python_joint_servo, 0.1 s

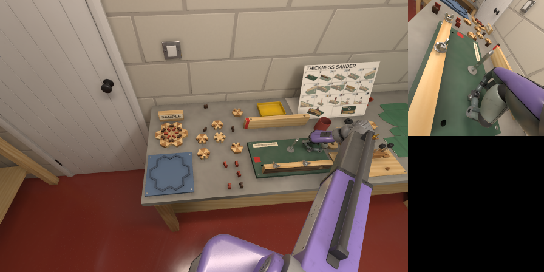R joints 21 80 222 36 -89 -107, 697 -136 35, 1 0 -100, 13 99 0, 1, tips 18 32 104, 19 63 105, 7 33 70, -8 29 65, -17 31 57. Torso joints 699. Base. Camera 26 195 831, 57 20 -80, 33 -94 0
arm.servo_j([0.368, 1.394, 0.222, 0.627, -1.562, -1.874])
arm.gripper.move(0.001)
arm.move_thumb(0.018, 0.032, 0.104)
arm.move_index(0.019, 0.063, 0.105)
arm.move_middle(0.007, 0.033, 0.070)
arm.move_ring(-0.008, 0.029, 0.065)
arm.move_little(-0.017, 0.031, 0.057)
torso.move(0.699)
base.move(0.000, 0.000, 0.000)

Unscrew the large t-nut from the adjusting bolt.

arm.servo_j([0.324, 1.402, 0.265, 0.509, -1.798, -2.215])
arm.gripper.move(0.000)
arm.move_thumb(0.018, 0.035, 0.102)
arm.move_index(0.019, 0.058, 0.103)
arm.move_ring(-0.008, 0.029, 0.063)
arm.move_little(-0.016, 0.031, 0.058)
